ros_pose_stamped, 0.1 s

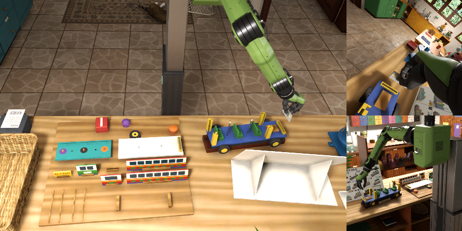R 377 -474 181, 2 1 -100, 98 21 2, 1, tips 15 38 124, 23 54 125, 6 53 125, -10 43 56. Base. Camera -208 -1474 1172, 5 70 -72, 100 -3 4
pose: {position: {x: 0.3775, y: -0.4741, z: 0.1805}, orientation: {x: 0.628, y: 0.778, z: 0.010, w: 0.002}}
gripper: {position: 0.0009}
thumb: {thumb_x: 0.0154, thumb_y: 0.0376, thumb_z: 0.1239}
index: {index_x: 0.0235, index_y: 0.0538, index_z: 0.1252}
middle: {middle_x: 0.0055, middle_y: 0.0531, middle_z: 0.1249}
ring: {ring_x: -0.0102, ring_y: 0.0431, ring_z: 0.0560}
base: {forward: 0.0000, left: 0.0000, turn_left: 0.000}

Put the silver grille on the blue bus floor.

pose: {position: {x: 0.3755, y: -0.4740, z: 0.1493}, orientation: {x: 0.630, y: 0.776, z: 0.009, w: 0.005}}
gripper: {position: 0.0000}
thumb: {thumb_x: 0.0156, thumb_y: 0.0458, thumb_z: 0.1214}
index: {index_x: 0.0224, index_y: 0.0488, index_z: 0.1234}
middle: {middle_x: 0.0053, middle_y: 0.0479, middle_z: 0.1224}
ring: {ring_x: -0.0102, ring_y: 0.0432, ring_z: 0.0560}
